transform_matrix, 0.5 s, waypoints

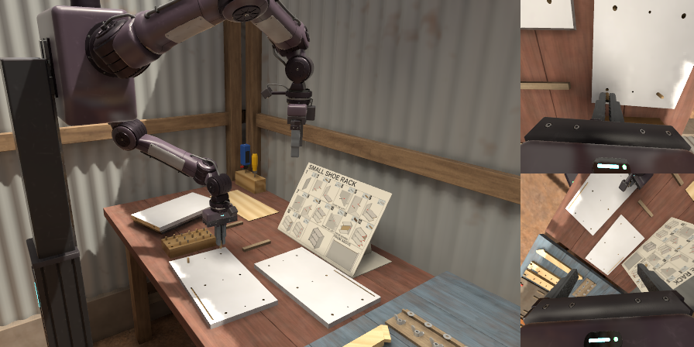R 485 -340 451, 0 0 -100, 70 71 0, 110. L 393 -58 68, 0 0 -100, -100 9 0, 6. Base. Camera -189 -1127 711, 55 78 -31, 82 -57 1
right matrix: -0.710 0.704 0.001 0.485 0.704 0.710 0.000 -0.340 0.000 0.001 -1.000 0.451; gripper: 0.110
left matrix: -0.088 -0.996 -0.002 0.393 -0.996 0.088 0.003 -0.058 -0.003 0.002 -1.000 0.068; gripper: 0.006
base: 0.000 0.000 0.000

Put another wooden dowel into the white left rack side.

left matrix: -0.088 -0.996 -0.002 0.394 -0.996 0.088 0.003 -0.057 -0.003 0.002 -1.000 0.053; gripper: 0.000
